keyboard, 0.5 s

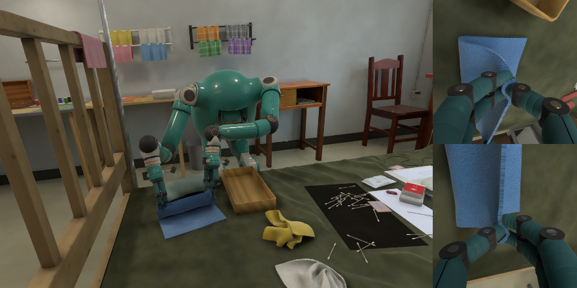R -239 497 799, 18 90 -39, 39 -43 -81, 0, tips 0 -7 145, 12 3 147, -12 4 147. L -51 497 884, -7 88 -48, 50 -39 -78, 0, tips 0 5 145, 12 1 145, -12 -2 147. Base. Camera 597, -2 32 95, 100 6 0

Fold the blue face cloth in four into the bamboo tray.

R> d15 f32 s30 i9 j4 L> d15 f33 s30 i4 e1 j4
